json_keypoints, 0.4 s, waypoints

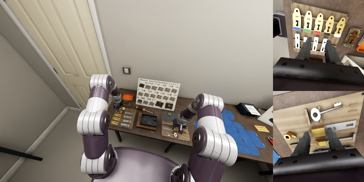R 428 -249 945, 1 0 -100, -2 100 0, 48. L 459 277 1032, 0 0 -100, 100 2 0, 38. Base. Camera 23 18 1745, 69 15 -70, 22 -98 0
{"right": {"points": [427.3, -249.6, 1065.5, 428.8, -283.0, 945.4, 427.7, -215.3, 945.6]}, "left": {"points": [459.2, 277.4, 1151.6, 488.1, 277.7, 1031.6, 429.7, 276.8, 1031.7]}, "base": [0.0, 0.0, 0.000]}

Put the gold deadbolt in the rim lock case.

{"right": {"points": [427.3, -249.6, 1048.5, 429.3, -283.1, 928.4, 428.4, -215.4, 928.6]}, "left": {"points": [459.8, 276.9, 1151.3, 488.7, 277.2, 1031.3, 430.3, 276.3, 1031.4]}, "base": [0.3, -0.2, 0.001]}
